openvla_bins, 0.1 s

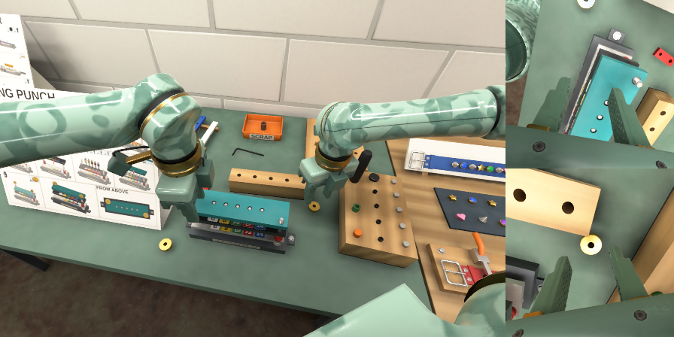R 156 64 562, -1 67 74, 94 -24 23, 42. L -108 69 445, 0 65 76, 6 -76 65, 42. Base. Head -22 49. Camera 526, 0 -66 -75

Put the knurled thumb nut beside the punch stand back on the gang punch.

128 128 128 128 128 128 96 111 134 128 129 123 123 96 128 128 128 128 128
